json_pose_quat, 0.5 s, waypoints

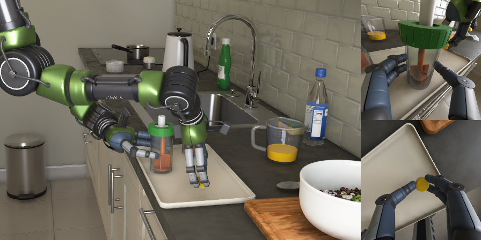R 552 -372 48, 18 -10 -98, -44 -90 1, 16, tips 0 -16 143, 12 16 146, -12 17 146. L 487 -197 55, 79 -59 -17, -60 -80 0, 51, tips 0 34 145, 12 -34 146, -12 -34 146. Camera 225 -1434 501, 24 93 -27, 97 -24 4
{"right": {"position": [0.552, -0.372, 0.048], "rotation": [0.026, 0.969, -0.223, 0.101], "gripper": 0.016, "thumb": [0.000, -0.016, 0.143], "index": [0.012, 0.016, 0.146], "middle": [-0.012, 0.017, 0.146]}, "left": {"position": [0.487, -0.197, 0.055], "rotation": [0.204, 0.728, -0.240, 0.610], "gripper": 0.051, "thumb": [0.000, 0.034, 0.145], "index": [0.012, -0.034, 0.146], "middle": [-0.012, -0.034, 0.146]}}

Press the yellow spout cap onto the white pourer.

{"right": {"position": [0.525, -0.296, 0.144], "rotation": [0.041, 0.977, -0.187, 0.094], "gripper": 0.001, "thumb": [0.000, 0.013, 0.127], "index": [0.012, -0.011, 0.132], "middle": [-0.012, -0.010, 0.133]}, "left": {"rotation": [0.204, 0.727, -0.239, 0.610], "gripper": 0.036, "thumb": [0.000, -0.001, 0.134], "index": [0.012, -0.004, 0.137], "middle": [-0.012, -0.004, 0.136]}}
